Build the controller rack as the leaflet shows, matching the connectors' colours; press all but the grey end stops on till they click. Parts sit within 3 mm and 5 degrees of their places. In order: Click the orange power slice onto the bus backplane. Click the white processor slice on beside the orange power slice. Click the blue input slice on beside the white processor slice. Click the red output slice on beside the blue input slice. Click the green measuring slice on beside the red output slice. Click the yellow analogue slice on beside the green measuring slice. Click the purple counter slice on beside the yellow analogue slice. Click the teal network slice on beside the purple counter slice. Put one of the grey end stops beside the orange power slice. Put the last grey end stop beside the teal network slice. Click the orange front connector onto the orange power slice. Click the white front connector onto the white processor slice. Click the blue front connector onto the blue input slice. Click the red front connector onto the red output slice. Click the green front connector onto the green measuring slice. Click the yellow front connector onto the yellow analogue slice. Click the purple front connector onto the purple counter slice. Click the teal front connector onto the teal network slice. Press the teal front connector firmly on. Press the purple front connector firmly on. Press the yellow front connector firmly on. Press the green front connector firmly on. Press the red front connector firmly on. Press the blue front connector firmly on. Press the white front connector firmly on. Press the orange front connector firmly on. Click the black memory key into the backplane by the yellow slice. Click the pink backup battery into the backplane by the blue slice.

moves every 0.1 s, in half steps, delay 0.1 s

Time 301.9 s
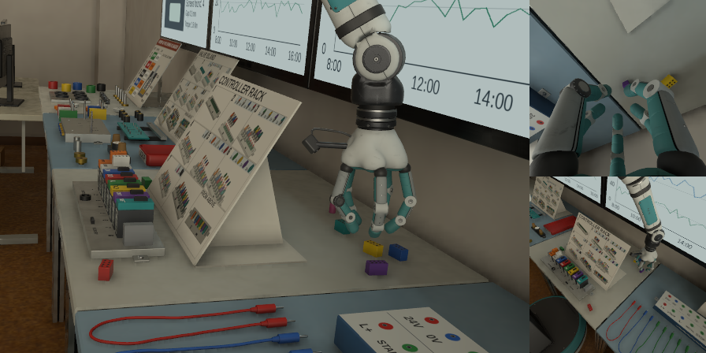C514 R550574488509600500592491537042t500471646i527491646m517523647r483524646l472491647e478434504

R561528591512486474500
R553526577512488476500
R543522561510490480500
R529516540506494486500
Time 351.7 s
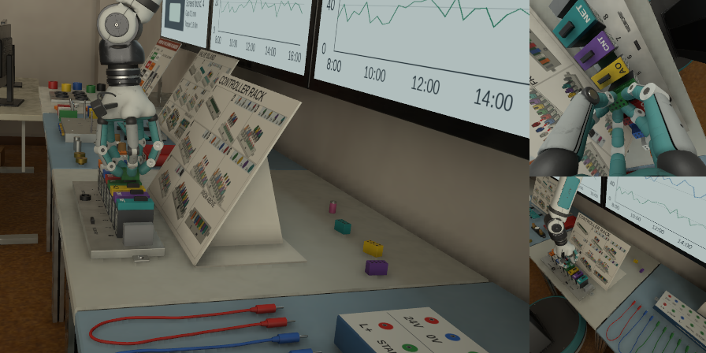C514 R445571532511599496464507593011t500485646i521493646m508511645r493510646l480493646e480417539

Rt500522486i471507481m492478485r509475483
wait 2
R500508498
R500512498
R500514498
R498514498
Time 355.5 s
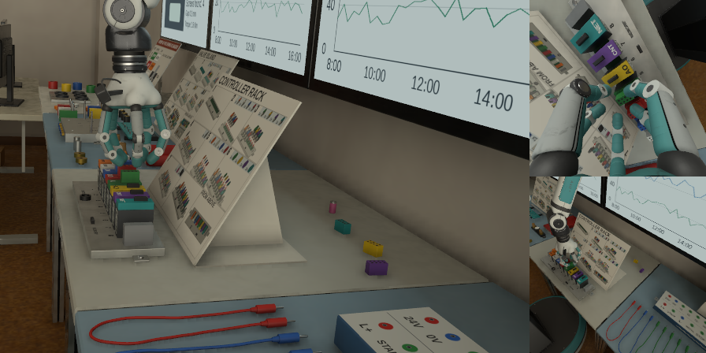C514 R448565528509599496468507594043t500470647i528491646m517524646r483524647l472491647e479409534

R565472407506524508500
R571480397506528508500i501500500
R573486397504528506500
R575488399502528504500
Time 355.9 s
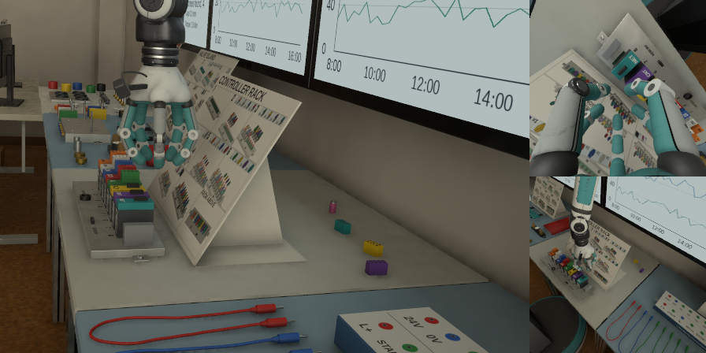C514 R463560507503600499486501599046t500469647i529490647m518525646r482525647l471490647e473397507

R575488401500528504500
R577490401500526502500
R581494405500520502500
R585498411500516502500
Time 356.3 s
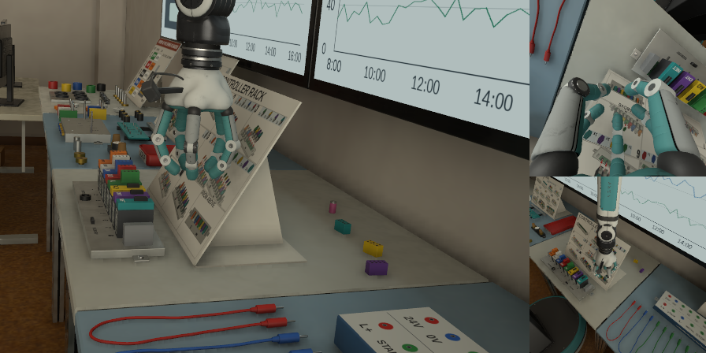C514 R481558485501600500506500600046t500469647i529490647m518525646r482525647l471490647e467394493

R593504423500518502500
R599510443500520500500
R602518467500522500500
R606524491500526500500
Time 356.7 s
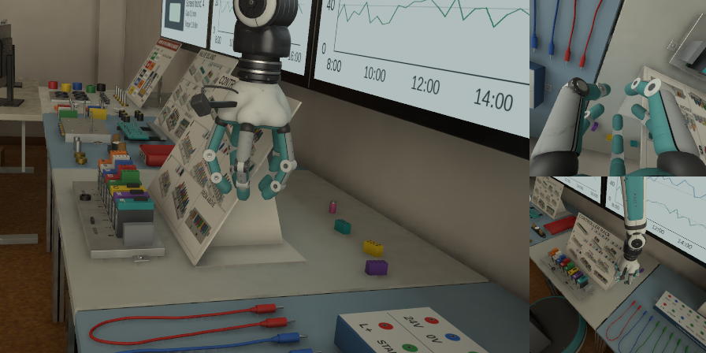C514 R502559470499600501521500598046t500469647i529490647m518525646r482525647l471490647e467401488

R604528523498528498500
R599530549498530496500
R593530569498530494500
R587530581498530492500
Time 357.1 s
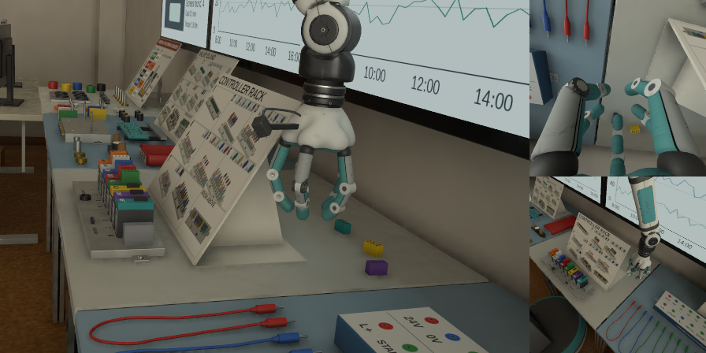C514 R525566477500600500542500591046t500469647i529490647m518525646r482525647l471490647e474415495

R583530589498532492500
R579530593500534490500
R571530593502534488500
R563532591502534486500
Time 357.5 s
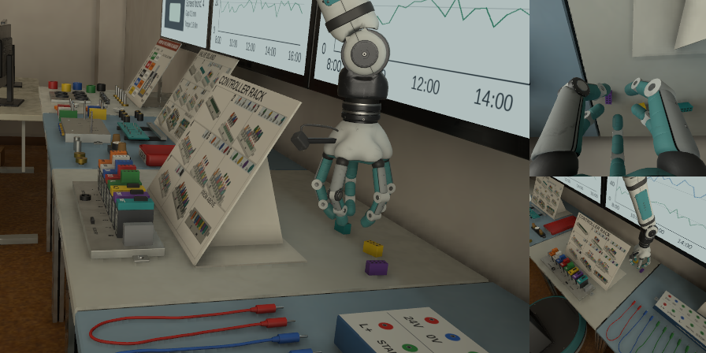C514 R544573497505600499563498578046t500469647i529490647m518525646r482525647l471490647e479428508

R551532577502528488500
R539530561502522490500
R526524538502514492500
R514518522502508494500
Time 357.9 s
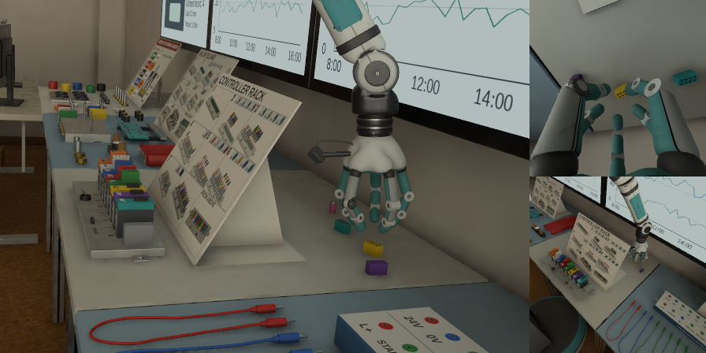C514 R555581512512599498577492564046t500469647i529490647m518525646r482525647l471490647e480440519

R506510508
hold
hold
hold
hold
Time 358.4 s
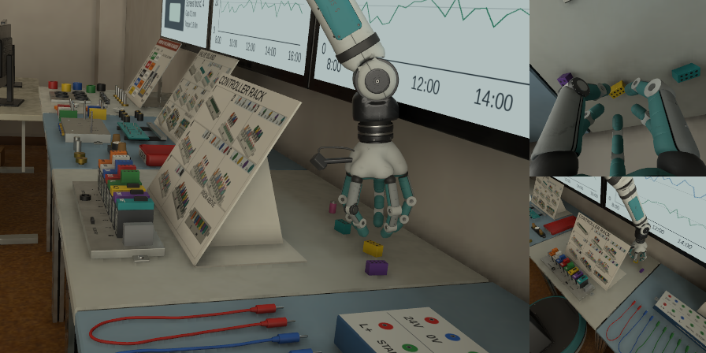C514 R556583514514599499578490562046t500469647i529490647m518525646r482525647l471490647e480445520

hold
hold
R498496502
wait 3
R498512500
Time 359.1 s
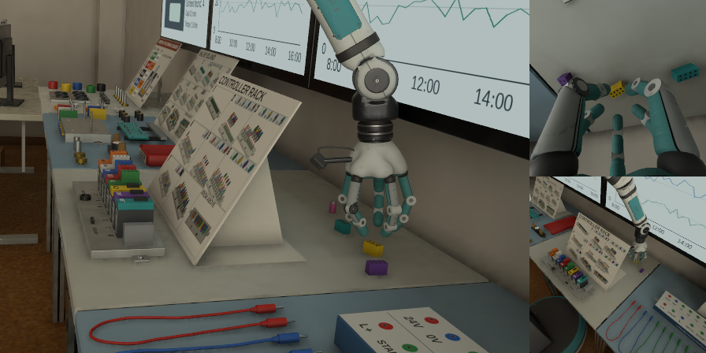C514 R556583514514599499578490562046t500469647i529490647m518525646r482525647l471490647e480444520

R498528500
R496534500
R498526500
R498518500
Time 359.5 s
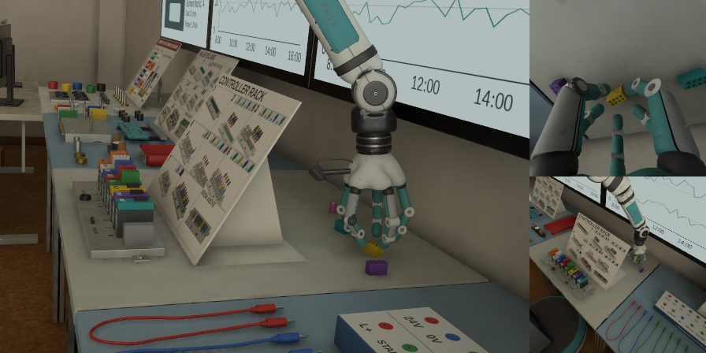C514 R556589514514599499578490562046t500469647i529490647m518525646r482525647l471490647e478451520

R498510500
hold
hold
Rt500502500i499501500m500499500r501498500l502501500
Rt500505500i495502500m498496500r503496500l505502500
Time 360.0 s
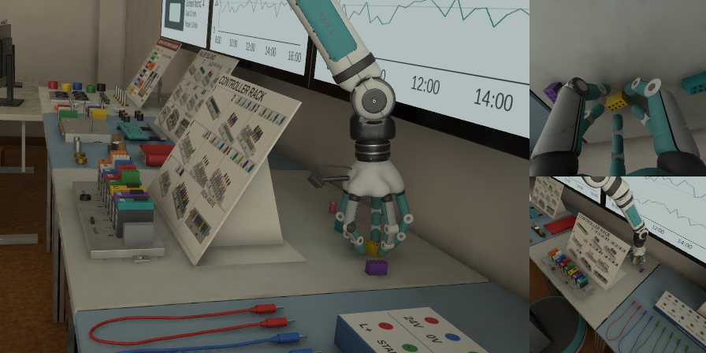C514 R556591514514599499578490562046t500469647i529490647m518525646r482525647l471490647e477455521

Rr503496500
Rt500505500i495501500m497497500r503496500l505501500
Rt500505500i495501500m497497500r503495500l505501500
Rt500505500i495501500m497497500r503495500l505501500
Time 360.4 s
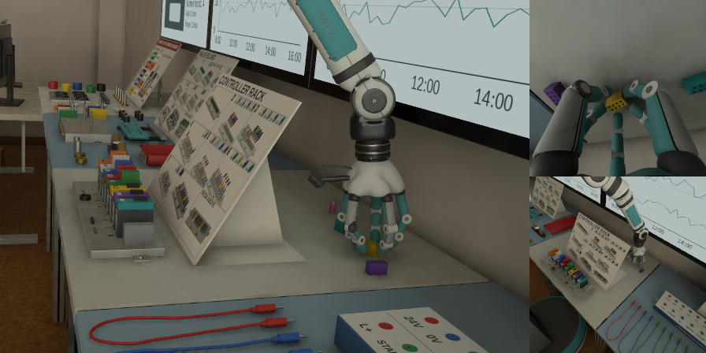C514 R556591514514599499578490562037t500474647i525492647m516522646r484521647l475492647e477455521

Rt500505500i495502500m497496500r504495500l505502500
Rt500505500i500500499m497496500r504495499l500500499
Rt500505500i500500499m497496500r504495499l500500499
Rt500505500m497496500r504495500
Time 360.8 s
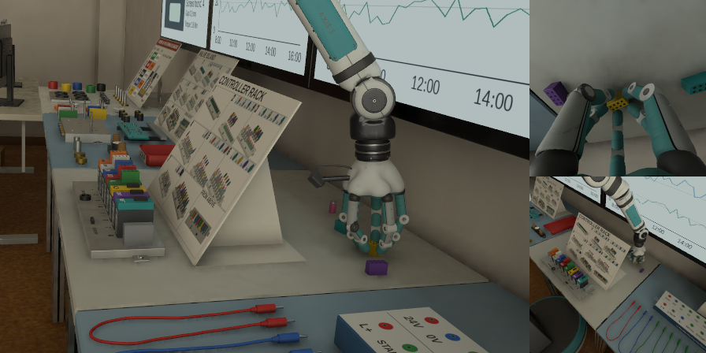C514 R556591514514599499578490562026t500480647i523493647m513518647r488516647l477493648e477455521

Rt500505500m497496500r503496500
Rt500505500m497496500r500500499
Rt500500499m497496500r499501499
Rt500502499m499499500r502497499l501500500
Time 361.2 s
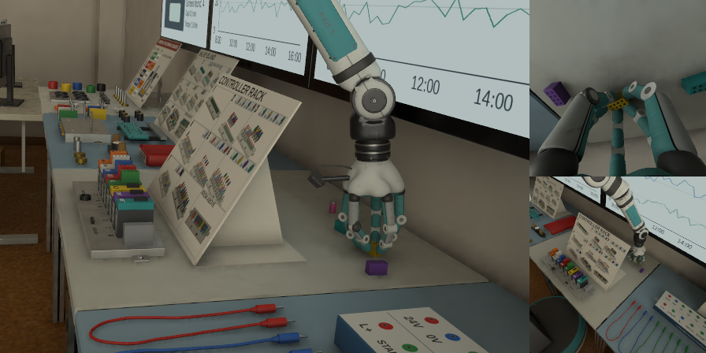C514 R556591514514599499578490562017t500484647i524493647m510515647r490513647l477492647e477455521

Rt500510495i488504494m493490493r509487493l512504494
Rt500518490i478507487m488482485r515479485l522507487
Rt500523485i471509481m484476479r518475478l528509481
R498492500i473508483m485478481r516476480l527508483
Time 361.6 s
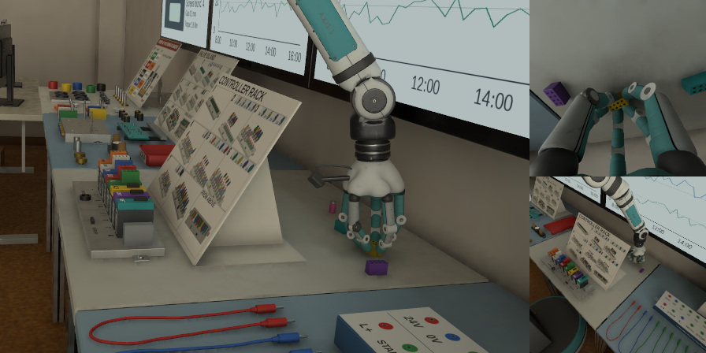C514 R556591514514599499578490562013t500485647i522493646m508512646r492512646l479493646e477455521

R498484500
R498474500t500521487m487478483r514476481l526506484
R498470500
R498476498
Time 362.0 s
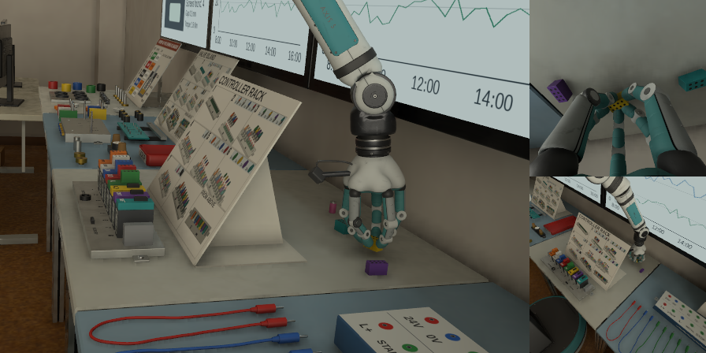C514 R556588514514599499578490562011t500486646i522494645m507512645r494512646l480494645e478451521

hold
hold
hold
R490484490500496502500t500521486i473507483r513475481
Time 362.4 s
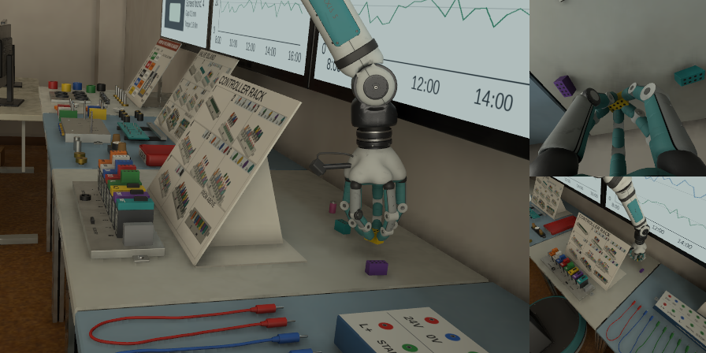C514 R556585514514599499578490562011t500486647i522494645m507512645r494511646l480494645e479447520

R480470478500492504500
R465460454498482508500
R445458431498474512500
R431460415498468512500i473506484m488478484l526506484
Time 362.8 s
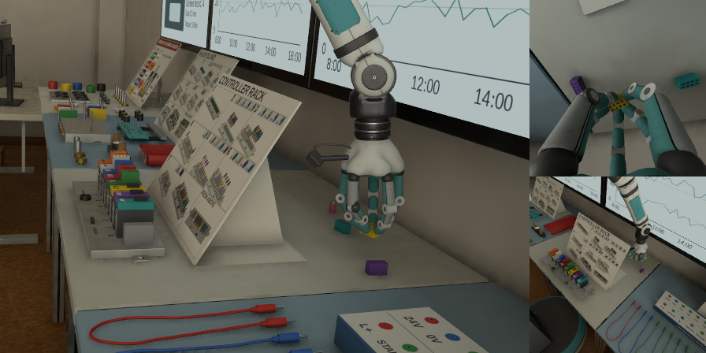C514 R552580509511599499573493568011t500486647i521494645m507512645r493511646l480494645e480439517

R423464409498464512500
R417466407500462512500
R413466411500462510500
R407466421500464506500
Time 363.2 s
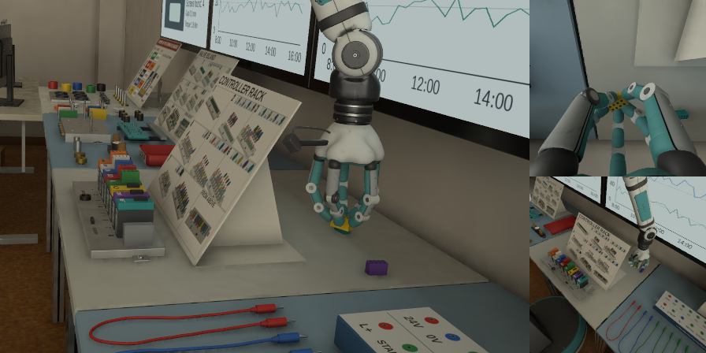C514 R536572489503600500553499585011t500485647i522493646m508511645r493511646l480493645e478425504

R401464431502464504500i473507483m489479484r512475481l527506484
R395466451500466504500
R392468475500468502500
R390470503500470500500
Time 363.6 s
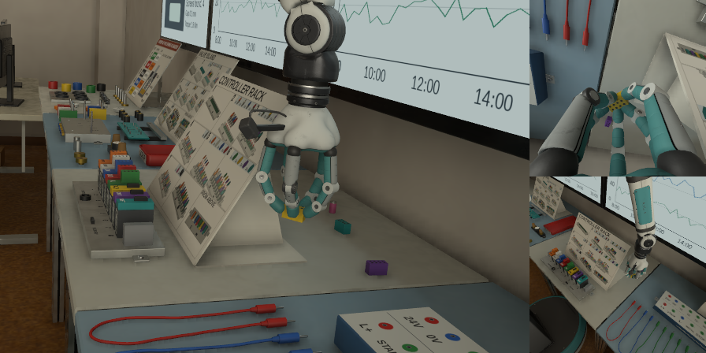C514 R514565474500600501528500596011t500485647i522493646m508511645r493511646l480493646e472411492

R388474525498472500500
R391482549498476500500
R397490567498480500500t500523485m490479484r511476481
R403498581498480498500
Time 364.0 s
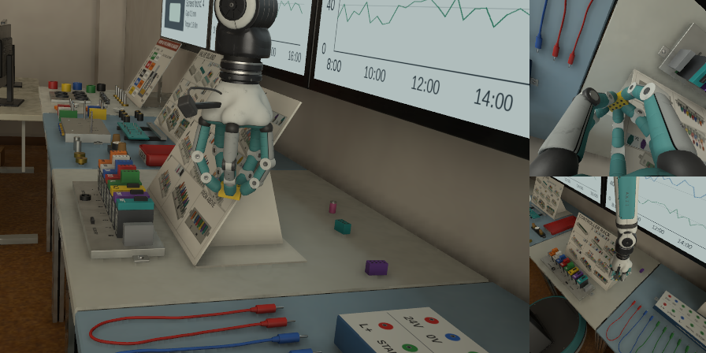C514 R490560478500600500507500600011t500485647i522493646m508511645r493511646l480493646e467399490

R409502591500480498500
R411504595500476500500
R413508593500472498500i472507483m490479485r510476482l527506483
R417512591504470496500
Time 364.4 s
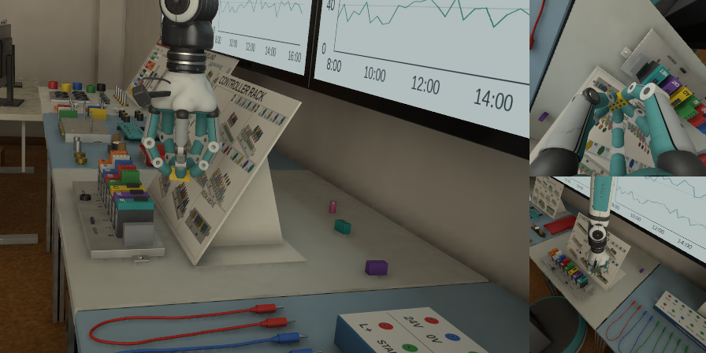C514 R470560497501600499491501600011t500485647i522493646m508511645r493511645l480493646e469396497

R421514589506472496500
R433518573506476496500
R447524557506482496500
R466524536506488496500m491480485
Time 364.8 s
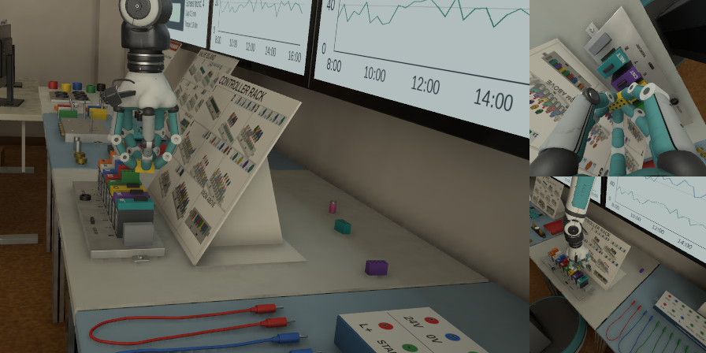C514 R454564516504600502470499595011t500485647i521493646m508511645r493511645l480493646e475402508

R480520520
R490512508502498498500
hold
Ri472506482m492480486r509476483l528505482
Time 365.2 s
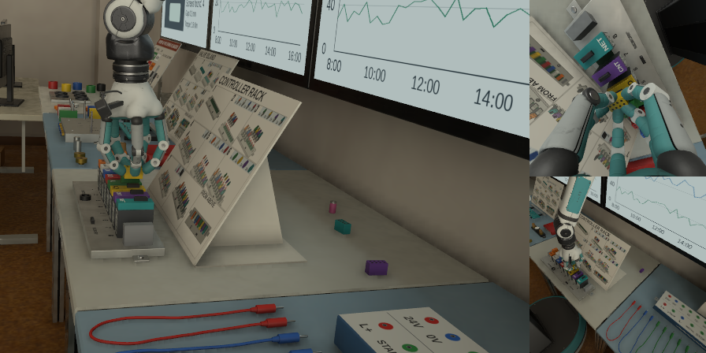C514 R449568522506600505464497593011t500485647i521493646m508511645r493511645l480493646e478410512

hold
hold
R500504500498498498500
R500510502496498498500
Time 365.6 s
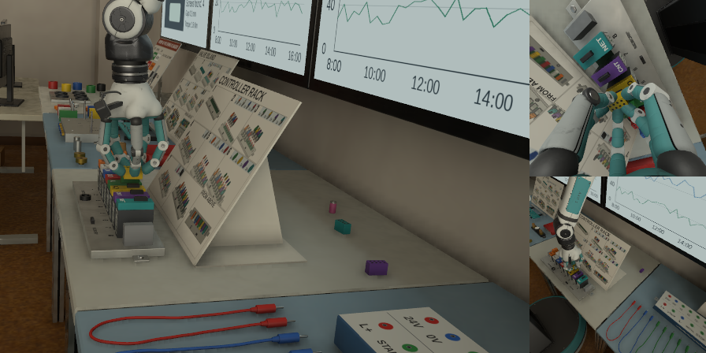C514 R449568522506600506464497593011t500485647i521493646m508511645r493510646l480493646e478410512

R498510502
R498506500498500500500
R498506498m493480487l528506482
R498508498
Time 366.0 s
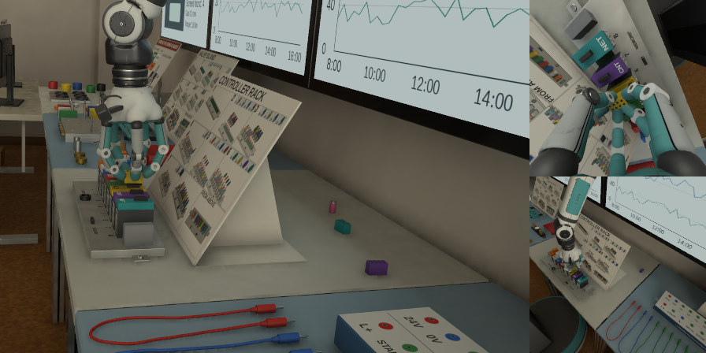C514 R449570522507600503464499593011t500485647i521493646m508511645r493510646l480493646e479412514

R498508500
R498510498
hold
Rt500524484i471506482m494480488r508476484
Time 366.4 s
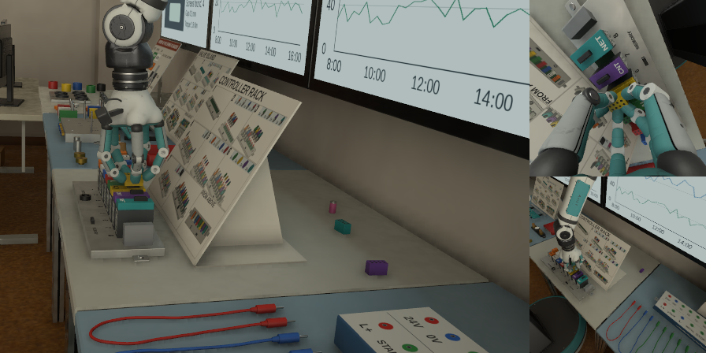C514 R449571522507600503464499593011t500485647i521493646m508511645r493510645l480493646e479414514

hold
hold
hold
R498508498
R498512498
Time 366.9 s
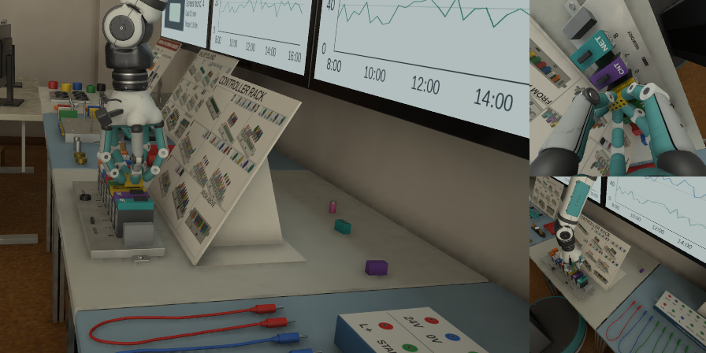C514 R449572522507600503464499593011t500485647i521493646m508511645r493510645l480493646e479414514

R500514498
R500514498
R498510498t500522486i473509483m485479481r516477480l526509483
hold
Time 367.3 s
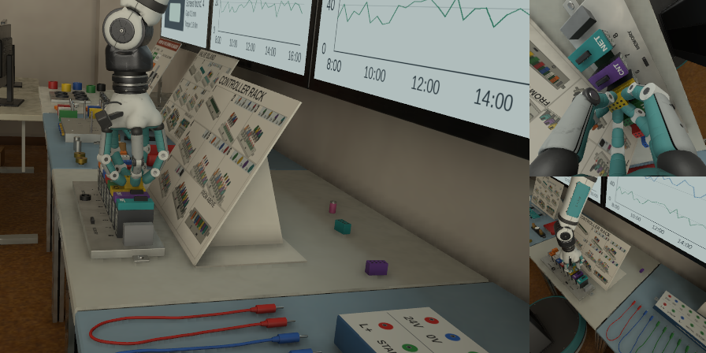C514 R449573522507600503464499593011t500485647i521493646m508511645r493510645l480493646e479415514

R500504498
R498500498
R498498498
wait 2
Rt500511494i485504493m492489492r508487492l514504493
Rt500499500i499500500m500499500r500499500l501500500
Ri501500500m500501500r500501500l499500500
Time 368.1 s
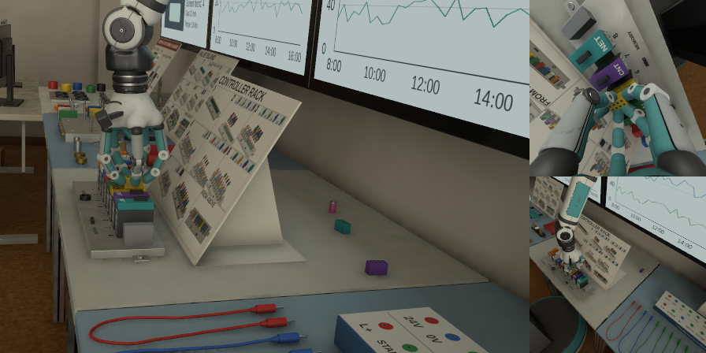C514 R449572522507600503464499593012t500485647i522494646m507512645r493511646l479493646e479415514

hold
Rt500500499i500500499m500500499r500500499l500500499
Rt500499499i500500499l500500499
Ri501499499m501500499r499500499l499499499
Rt500499500
Rt500497500i503499500m502502499r498502499l497499500
R498498498t500494500i504499501m505505500r494506500l496499501
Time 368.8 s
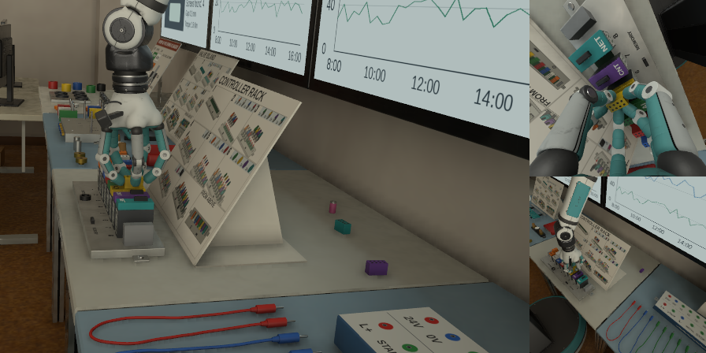C514 R449573522507600503464499593017t500482646i524493645m508514645r492514646l476493645e479415514

R500494498t500494500i504498501m505505501r493507500l496499501
R500492498t500494500i505498501m505505502r494506501l496498501
R498492498i503499500
R498492498i501500500m502502501l499499500
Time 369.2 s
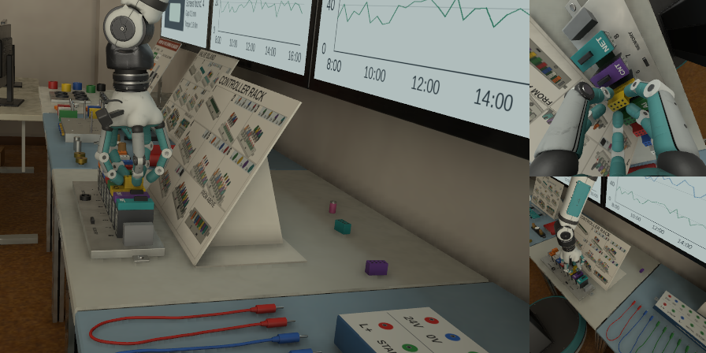C514 R449572522507600503464499593031t500476646i528491646m513519645r486519645l473491646e479414514

R498490500i499500500r500501501l501500500
R498486500i498500500l502501500
R498486500i497501500l503501500
Ri497501500l503501500
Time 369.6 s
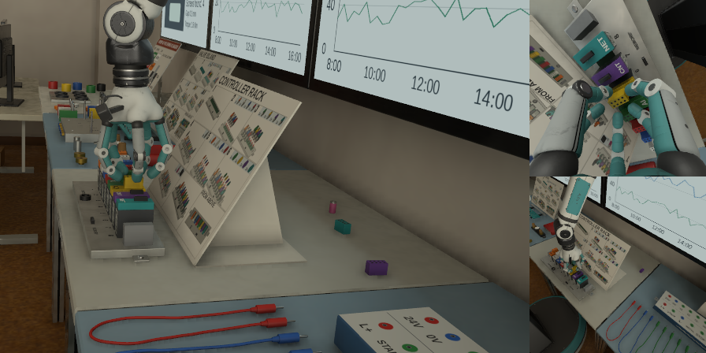C514 R449570522507600503464499593035t500474646i529491646m515520646r485521646l472491646e479411514

R498498498i497501500
hold
hold
Ri499500500
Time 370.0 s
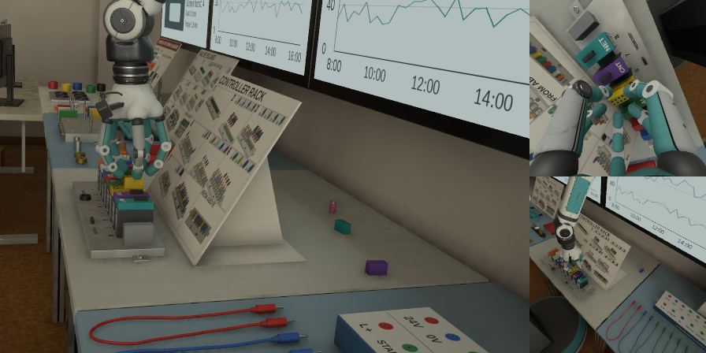C514 R449569522507600503464499593036t500474646i525492646m515520646r485521647l475492646e478410514

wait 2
R506484490t500496500i503499500m503504500r497503500l496499500
R518468476498500502500t500495500i504499500r497504500
R539464448496502504500m503504500
R559468425496502506500
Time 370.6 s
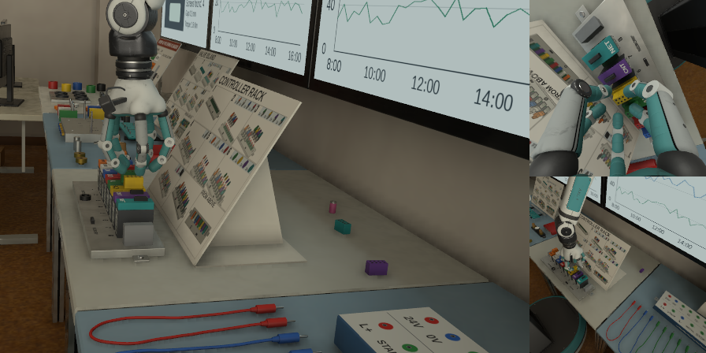C514 R451565519506600503464500593041t500471646i527491646m516523646r483523647l473491646e477406512

R573474407496504506500
R579480401496508504500
R581484399498516504500
R581488399500520502500
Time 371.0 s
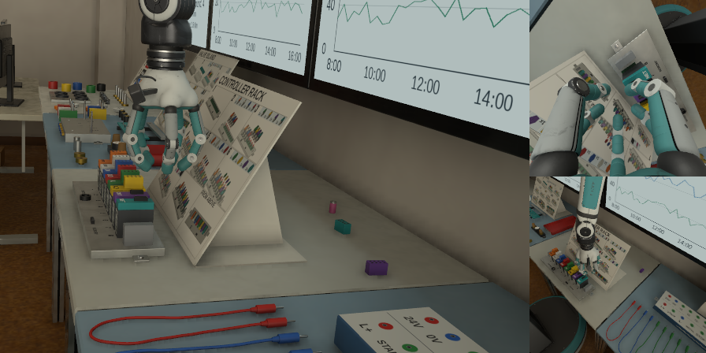C514 R466560500503600500467501594046t500469646i529491646m518525646r482525647l471491646e470396498

R585490401500518502500
R587494407500514502500
R589498419500508500500
R593504437
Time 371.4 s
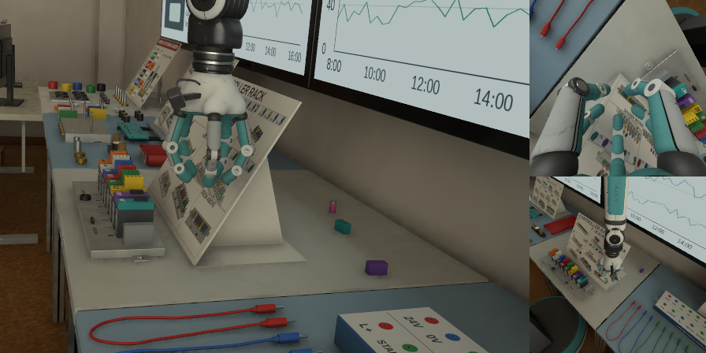C514 R486558479500600500480500598046t500469646i529491646m518525646r482525647l471491646e466396489

R602514465
R612526495498496498500
R616532521498494496500
R616534539498496494500
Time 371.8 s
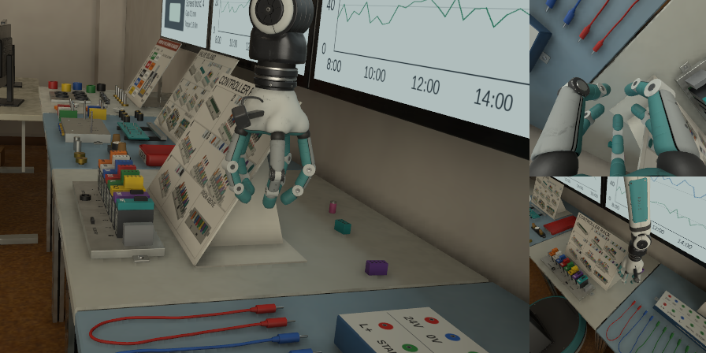C514 R509562470500600500480500598046t500469646i529491646m518525646r482525647l471491646e470407489

R611536551498496494500
R607540557498496492500
R603542557498496492500
R595544555498496490500
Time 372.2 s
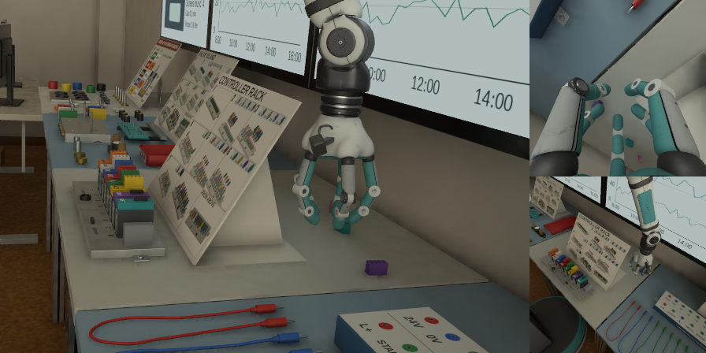C514 R534570481504600499477502597046t500469646i529491646m518525646r482525647l471491646e477424499

R573542545498498490500
R550538533
R530528520500500494500
R514520510
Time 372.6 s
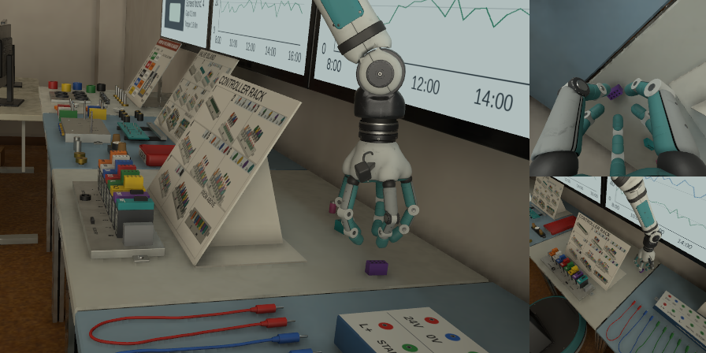C514 R552580490508600498475504597046t500469646i529491646m518525646r482525647l471491646e478443507

R504510504
hold
hold
hold
